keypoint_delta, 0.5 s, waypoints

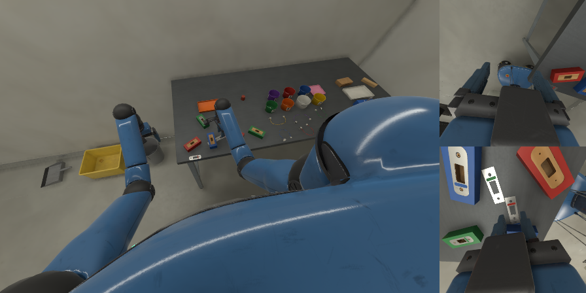R 12 738 509, 0 100 0, 48 0 -88, 33. L -375 664 397, 0 100 0, 92 0 40, 94. Camera 788, 0 87 49, 100 0 0

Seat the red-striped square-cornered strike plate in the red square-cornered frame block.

R497529499500500499500500499 L500500500
